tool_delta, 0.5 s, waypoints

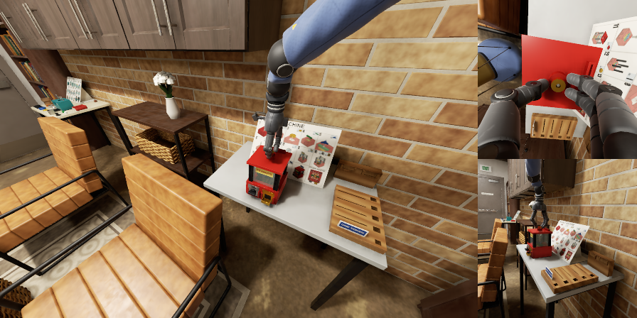R 130 378 566, 1 100 3, 42 -3 91, 31, tips 0 -27 177, 15 26 178, -15 26 178. Base. Head 4 37. Camera 587, -1 60 80, 100 2 0

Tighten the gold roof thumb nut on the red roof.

R500499500500500500486t500507500i500493500m500494500 B500500500
